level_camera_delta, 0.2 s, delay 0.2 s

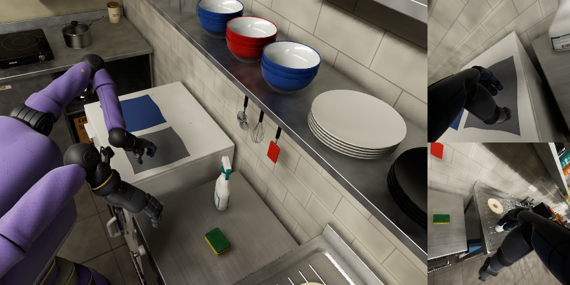R -140 673 444, 0 100 0, 97 0 -26, 83, tips 17 -11 104, 26 92 107, 7 92 107. L -216 961 904, 0 100 1, -55 1 -84, 38, tips 17 -13 105, 26 -67 106, 7 -67 106. Camera 1167, 5 69 72, 100 -7 0

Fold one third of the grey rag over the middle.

R500500501 L474538503500493501499t500500500i500500500m500500500
